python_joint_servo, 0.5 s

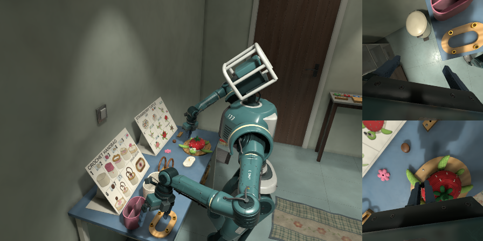R joints 77 87 -106 116 -116 61 82, 347 -432 91, 14 -11 -98, -70 -72 -2, 12. L joints 31 78 -36 115 -116 80 -15, 426 417 189, 28 13 -95, -70 -65 -30, 110. Torso joints 420. Base. Camera 256 1146 1003, 8 -89 -45, -100 -10 2
right.servo_j([1.340, 1.521, -1.857, 2.031, -2.022, 1.067, 1.434])
right.gripper.move(0.012)
left.servo_j([0.537, 1.369, -0.628, 2.011, -2.027, 1.399, -0.265])
left.gripper.move(0.110)
torso.move(0.420)
base.move(0.000, 0.000, 0.000)

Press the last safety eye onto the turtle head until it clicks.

right.servo_j([1.302, 1.462, -1.826, 2.236, -1.962, 1.191, 1.635])
right.gripper.move(0.000)
